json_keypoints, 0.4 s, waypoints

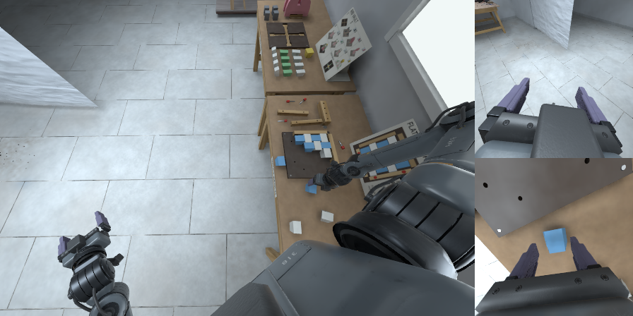R 92 -480 77, 1 0 -100, -76 -65 -1, 63. L 484 392 356, 86 25 -44, 20 -96 -17, 94. Base. Head -36 69. Camera 205 -33 925, 29 -21 -93, -59 -81 0
{"right": {"points": [90.8, -480.2, 196.5, 124.2, -453.3, 77.0, 60.7, -506.9, 76.1]}, "left": {"points": [380.8, 361.2, 408.3, 495.6, 336.7, 346.1, 473.2, 446.7, 365.9]}, "base": [0.0, 0.0, 0.000], "head": [-0.632, 1.200]}

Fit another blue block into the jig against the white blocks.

{"right": {"points": [86.2, -476.4, 187.7, 118.3, -448.3, 68.0, 55.7, -503.1, 67.3]}, "left": {"points": [381.0, 361.0, 408.3, 495.8, 336.5, 346.1, 473.4, 446.6, 365.9]}, "base": [0.0, 0.1, 0.000]}
